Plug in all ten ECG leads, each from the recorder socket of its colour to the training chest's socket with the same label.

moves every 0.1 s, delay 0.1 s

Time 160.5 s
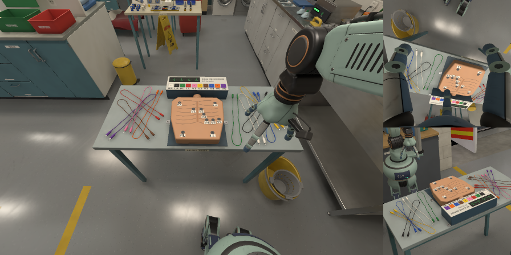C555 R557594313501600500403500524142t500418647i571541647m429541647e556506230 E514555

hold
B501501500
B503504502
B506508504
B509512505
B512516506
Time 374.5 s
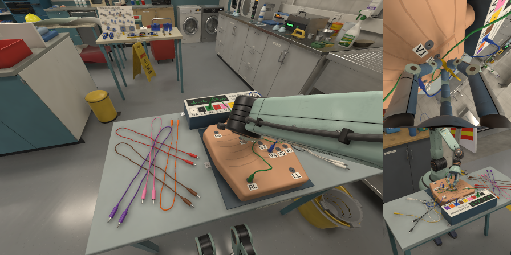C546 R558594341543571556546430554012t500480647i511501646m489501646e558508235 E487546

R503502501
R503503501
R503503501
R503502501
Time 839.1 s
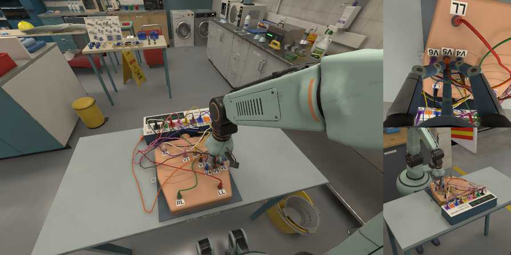C546 R525621324500600500401500516007t500488647i510507647m491505647e550510256 E487546

Rt500507497i491495496m506496496
R501502500t500507497m506497496
R501504500i492495496
R500507500
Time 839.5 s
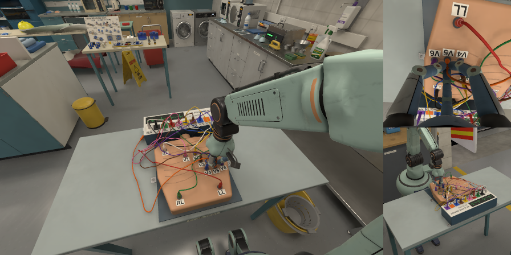C546 R526621324500600500401500516004t500490646i509506647m493503646e550510256 E487546

R500510501
R500512501
R500512500
R501511499
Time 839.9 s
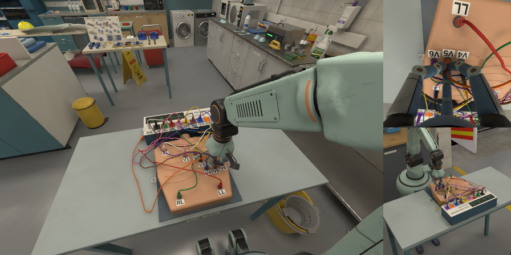C546 R526623324500600500401500516003t500490646i509506646m493503645e550510257 E487546

hold
hold
R500506499
R499502500
R499499500
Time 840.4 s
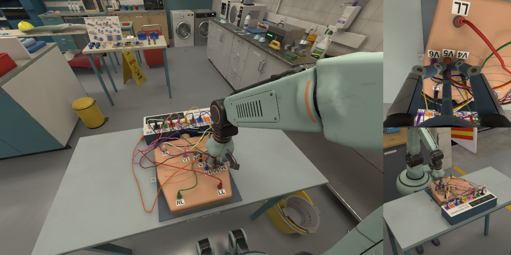C546 R526623324500600500401500516003t500490646i509506646m493504645e550510257 E487546

R500498500
R500498500
Rt500506498i492495496m507497497
Rt500506497i491494495m508496496
Rt500507496i490493494m509496495
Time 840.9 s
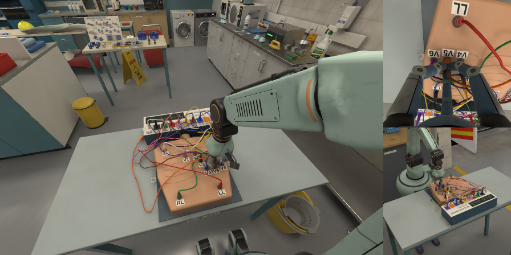C546 R526622324500600500401500516002t500491646i508506647m494503646e550510257 E487546

Rt500509496i489492493m510495494
Rt500509495i488492492m511494493
R500498500t500510495i487491491m512494492
Rt500511495i486491491m513493492
Rt500512494i485490490m514493491
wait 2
Rt500510494i487491491m512494492
Rt500502497i495496495m503499496
Rt500494500i504501499m494504500
Rt500492500i507503500m491506501
Rt500492501i508503501m490507502
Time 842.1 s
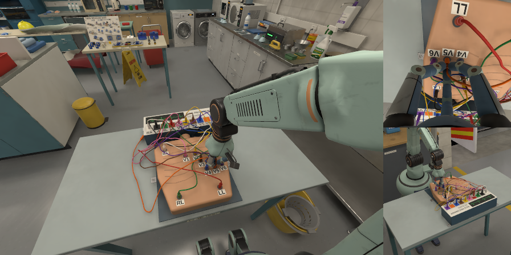C546 R526622324500600500401500516006t500488646i510506645m492504645e550510257 E487546

Rm494504502
R500500500t500499501i502501501
hold
R500498500
R500495500
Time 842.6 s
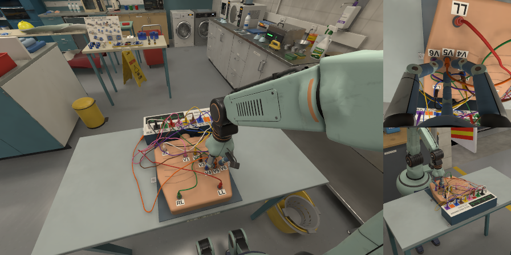C546 R526622324500600500401500516021t500482647i516509647m484509647e550510257 E487546

R499488500500498499500
R496480501500496497500
R488472504500492495500
R476468508499488493500
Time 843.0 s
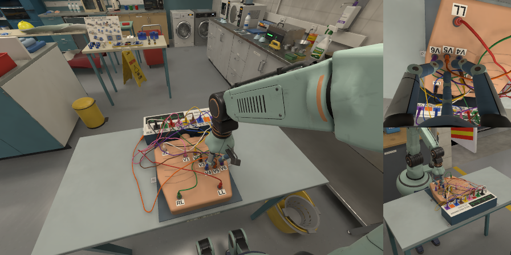C546 R525616324502600500401502513020t500482647i516509647m484509647e551509254 E487546

R465471512499485491500
R457479514500484490500
R453487515501484490500
R451493515501484491500
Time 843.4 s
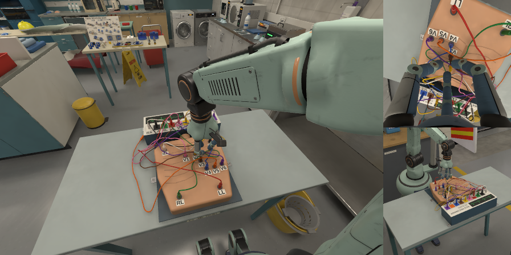C546 R511604329515599501401515493020t500482647i516509647m484509647e547511260 E487546

R450497516502484491500
R450500516503484491500
R452502515503484491500
R451504515504484491500
